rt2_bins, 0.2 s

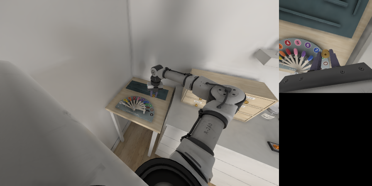R 733 254 883, 0 0 -100, 62 -78 0, 26. Camera 238 47 1417, 59 41 -70, 57 -82 0

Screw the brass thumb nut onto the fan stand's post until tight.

0 90 145 131 128 128 160 255
